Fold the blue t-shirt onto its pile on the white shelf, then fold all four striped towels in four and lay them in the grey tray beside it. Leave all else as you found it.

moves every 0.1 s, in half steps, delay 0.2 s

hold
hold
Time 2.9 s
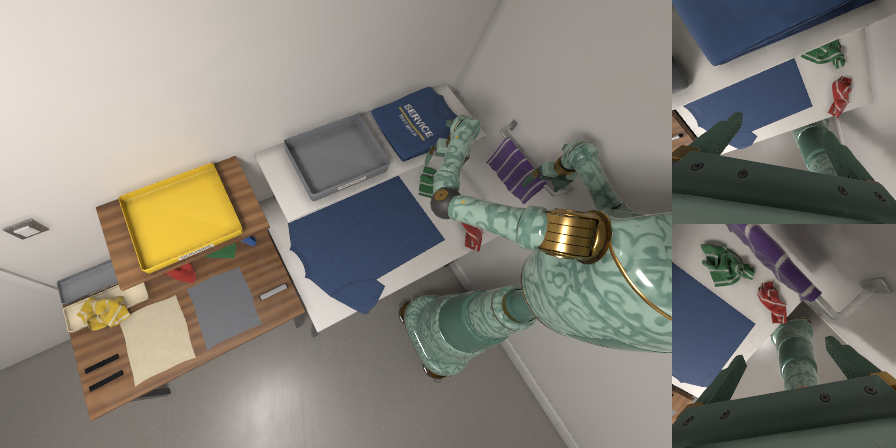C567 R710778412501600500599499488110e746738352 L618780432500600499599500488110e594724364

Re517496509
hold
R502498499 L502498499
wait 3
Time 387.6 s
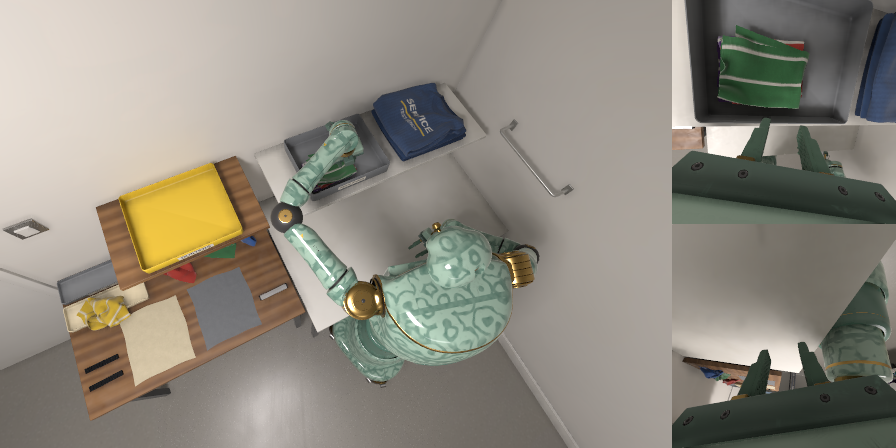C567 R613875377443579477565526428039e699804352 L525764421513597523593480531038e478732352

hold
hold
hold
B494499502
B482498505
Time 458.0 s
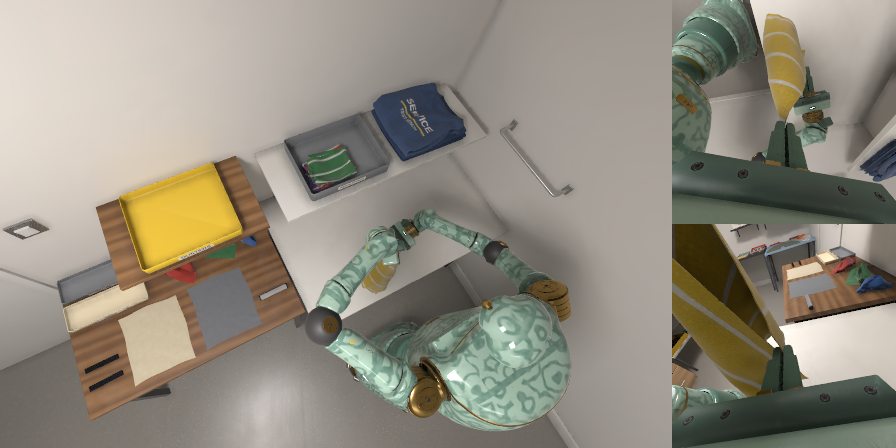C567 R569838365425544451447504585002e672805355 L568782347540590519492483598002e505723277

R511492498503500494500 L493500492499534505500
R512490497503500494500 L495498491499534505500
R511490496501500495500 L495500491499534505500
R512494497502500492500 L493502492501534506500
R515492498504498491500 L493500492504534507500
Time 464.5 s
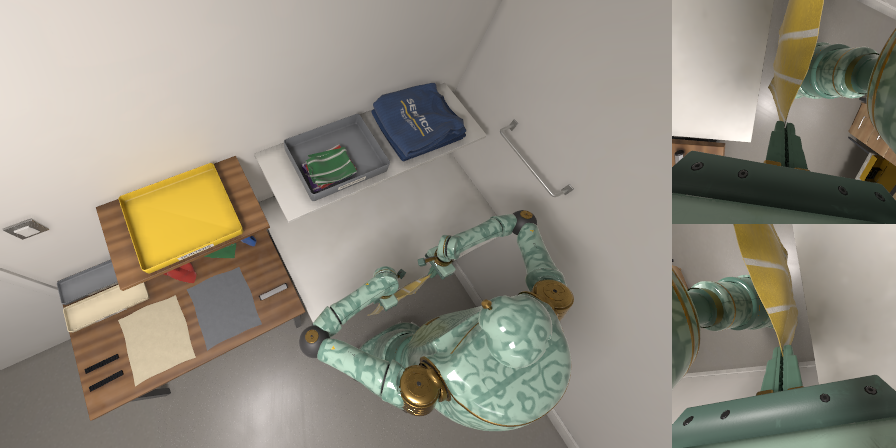C567 R615831339501598481454517587002e683775373 L564828312513598487546483413002e501774271

hold
hold
hold
hold
hold
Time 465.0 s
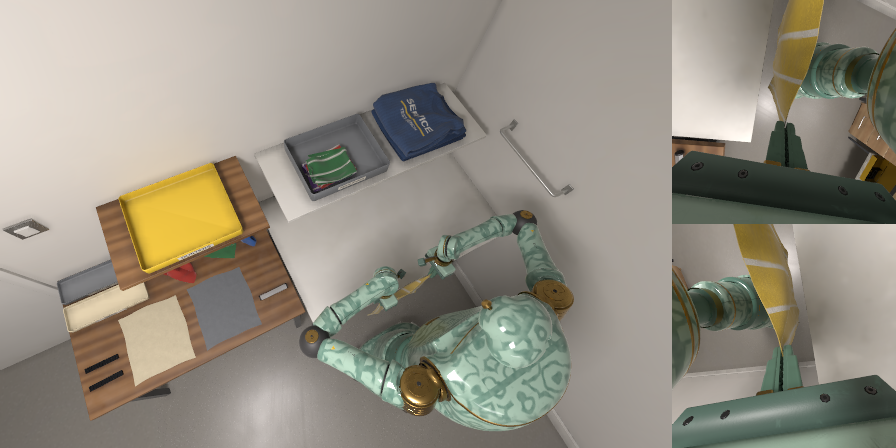C567 R615831339501598481454517587002e683775373 L564828312513598487546483413002e501774271

R500500500 L498500501
R495502512501500502500 L493502511503500501500
R490502522504500502500 L487502521504500502500
R487504529504500502500 L484504528504500502500
R485506530505500504500 L483506531505500501500
R486506531506500503500 L484508528506500503500
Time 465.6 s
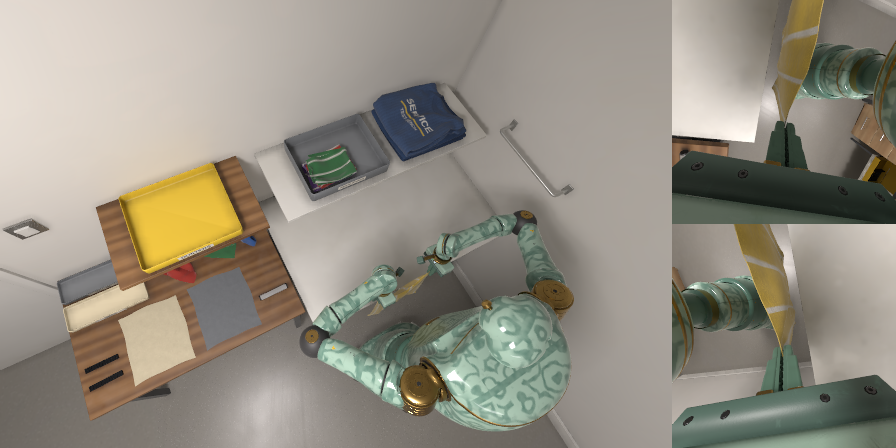C567 R614831343500598482454515587002e683775373 L562828315512599489546485413002e501774272

R486506531506500503500 L484508528506500503500
R485508530506500503500 L483508531506500503500
R483510531 L483508531506500503500
R483510531504500502500 L481510532
R484512532505502504500e497514495 L481510532505500501500
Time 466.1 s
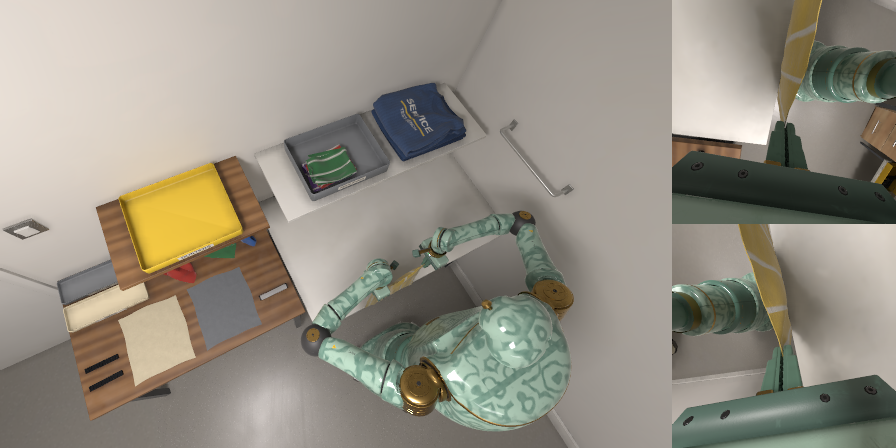C567 R610834351497599487453510588002e682776373 L557831323509599494546490412002e502775273

R482512533507502505500e494516494 L484512532506500503500
R482512533509500504500 L483514535507500505500
R481516534509500504500 L482516536509500504500
R480518537507500505500 L480516537509500504500
R480518537507500505500 L482518536507500505500
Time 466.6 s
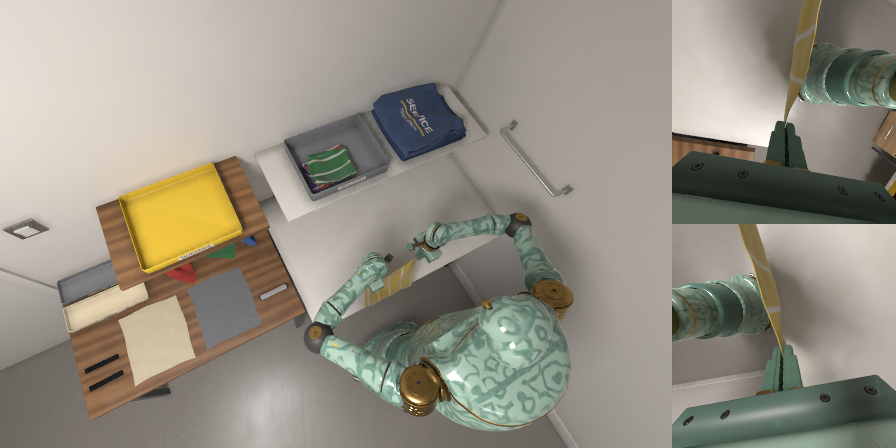C567 R605837360494600493453504588002e680779372 L552834332507600499546496412002e504777275

R482520536507500505500 L482520536507500505500
R482522536507500505500 L480522537509500504500
R480522537509500504500 L480522537509500504500
R479520535509502504500 L482522536509500504500
R481520534507500505500 L481520534510500506500
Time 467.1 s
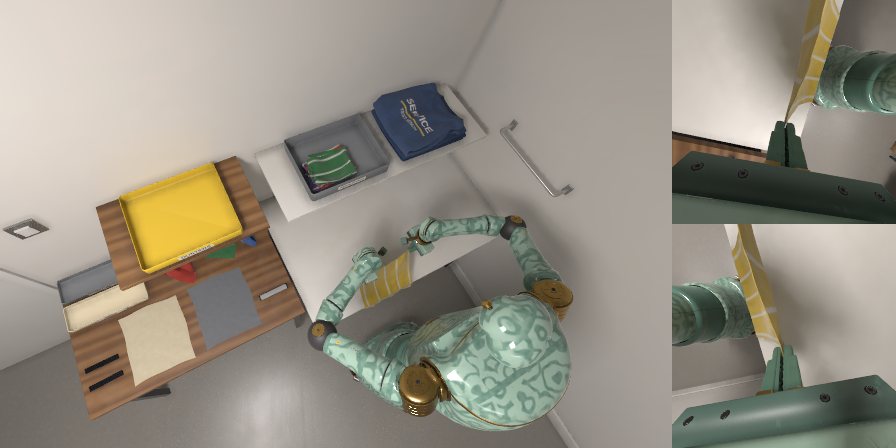C567 R600843371491600499453496588002e677782371 L547840343503600506546504412002e507781277

R482520533508500507500 L482518533510500506500
R482520533510500506500 L483520535510500506500
R482520533512500505500 L483522535510500506500
R482522533510500506500 L482522533510500506500
R482522533511500507500 L481522532512500505500
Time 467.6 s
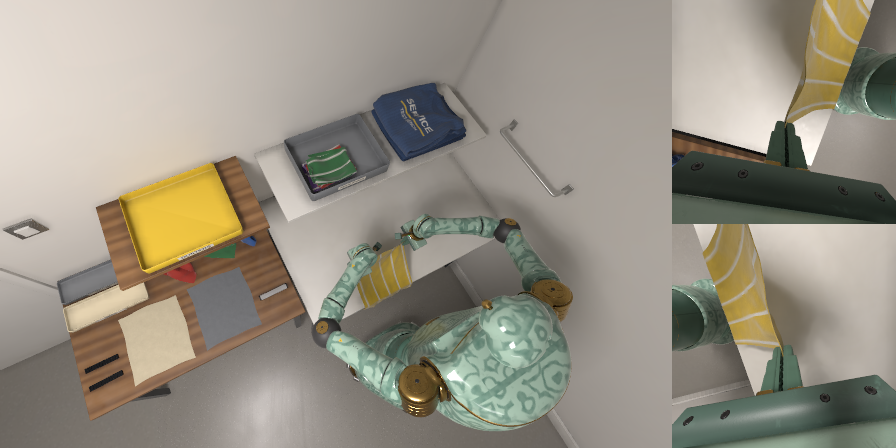C567 R595849380487599507454488588002e674785370 L542846352499599514546513412002e510785279

R484520532511500507500 L484522532512500505500
R484520532510502506500 L484520532510500506500
R483518531510502506500 L483518531510500506500
R482516529512500505500 L483516531512500505500
R487514529512500505500 L485514530513500506500
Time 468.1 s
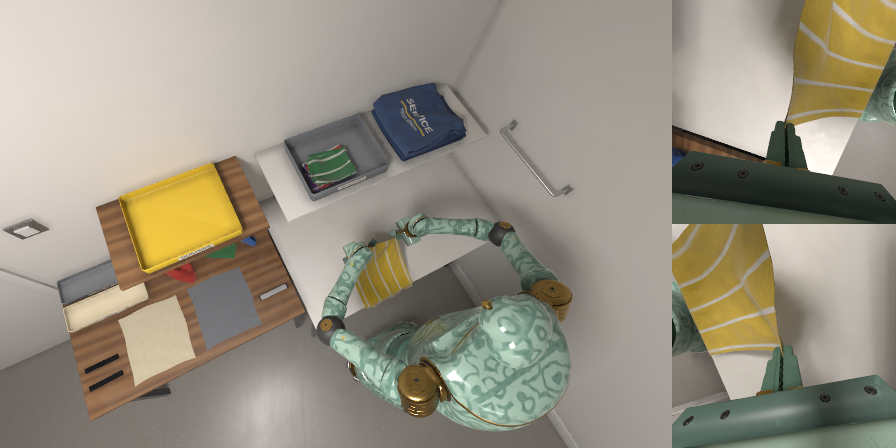C567 R590855389482597516455477586002e670789368 L537852361494597523545523414002e514788281

R487512526510500506500 L486512527510500506500
R486510524508500507500 L487510526510500506500
R487510526510500506500 L487508526510498506500
R487508526510500506500 L486508524510500506500
R486506524510500506500 L488508523509500504500
